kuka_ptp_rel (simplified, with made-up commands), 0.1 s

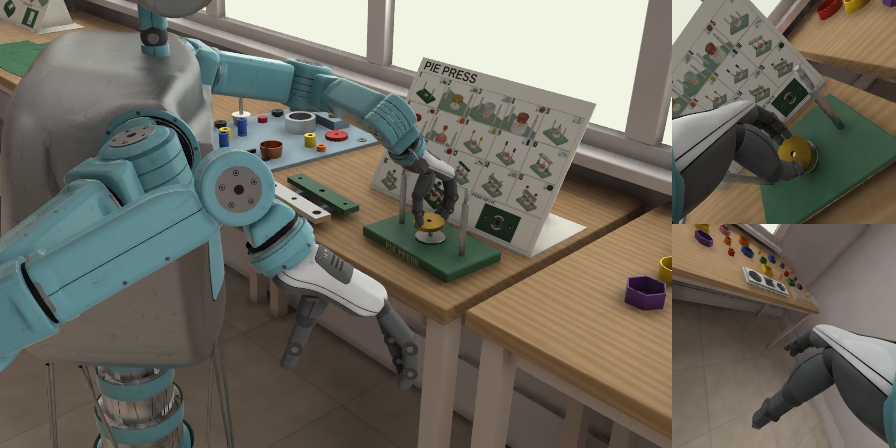R joints 114 128 -78 140 -95 81 -151, 271 -479 222, 0 0 -100, 96 -29 0, 96, tips 15 -12 123, 21 106 124, 4 106 125. L joints 79 32 -80 106 39 -99 95, 537 157 70, -3 0 -100, -88 -47 3, 38, tips 16 -19 125, 24 -72 125, 7 -72 125. Torso joints 282. Base. Camera 153 -1137 710, 14 89 -44, 99 -15 1

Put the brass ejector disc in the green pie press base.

L: GRIP(23.3)
